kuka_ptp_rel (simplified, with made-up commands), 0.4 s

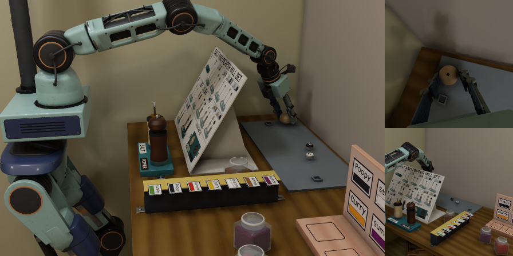R joints 1 71 28 57 -27 30 -7, 789 203 40, 42 24 -87, 51 -86 1, 51. Torso joints 374. Base. Camera 235 -1287 599, 13 92 -36, 99 -14 -1

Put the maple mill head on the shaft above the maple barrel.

PTP_REL {A1 5.11, A2 -7.67, A3 6.30, A4 4.43, A5 1.59, A6 5.97, A7 -8.45}
GRIP(46.0)
